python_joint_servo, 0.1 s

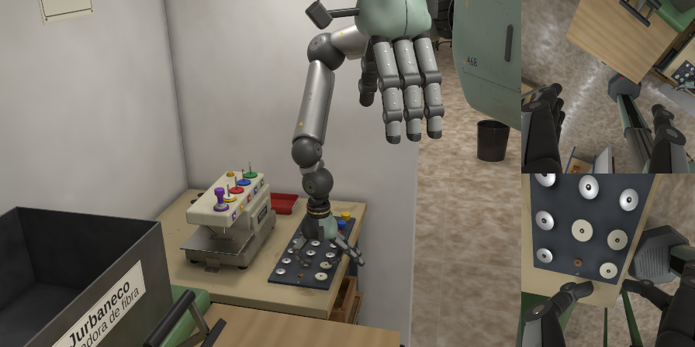R joints 69 47 -123 98 -43 -20 -35, 384 -289 47, 0 0 -100, -99 16 0, 37, tips 0 -29 129, 23 103 129, 0 26 131, -23 103 129. L joints -17 140 38 112 -78 47 -128, 443 301 623, 0 0 -100, 0 -100 0, 126, tips 0 76 145, 23 -74 147, 0 -74 147, -23 -74 147. Torso joints 923. Base. Camera 678 895 803, -12 -92 -37, -99 16 -7
right.servo_j([1.197, 0.829, -2.147, 1.712, -0.743, -0.356, -0.604])
right.gripper.move(0.037)
right.move_thumb(0.000, -0.029, 0.129)
right.move_index(0.023, 0.103, 0.129)
right.move_middle(0.000, 0.026, 0.131)
right.move_ring(-0.023, 0.103, 0.129)
left.servo_j([-0.298, 2.439, 0.670, 1.962, -1.367, 0.822, -2.228])
left.gripper.move(0.126)
left.move_thumb(0.000, 0.076, 0.145)
left.move_index(0.023, -0.074, 0.147)
left.move_middle(0.000, -0.074, 0.147)
left.move_ring(-0.023, -0.074, 0.147)
torso.move(0.923)
base.move(0.000, 0.000, 0.000)

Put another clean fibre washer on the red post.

right.servo_j([1.174, 0.817, -2.148, 1.682, -0.722, -0.353, -0.619])
right.gripper.move(0.038)
right.move_index(0.023, 0.102, 0.129)
right.move_ring(-0.023, 0.102, 0.129)
